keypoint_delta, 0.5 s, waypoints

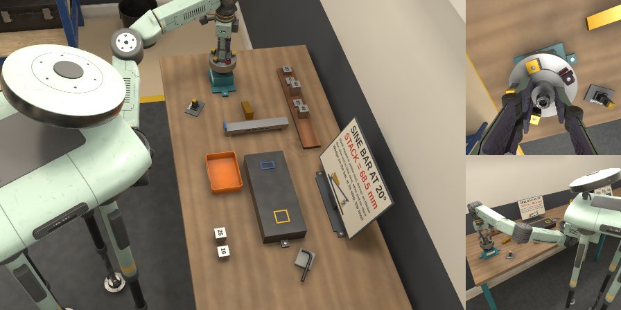R 34 1176 1304, 0 100 0, -12 0 -99, 27. Base. Camera 1329, 5 81 59, 100 -6 0

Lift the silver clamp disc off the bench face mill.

R500490500499500491501500508 B500500500
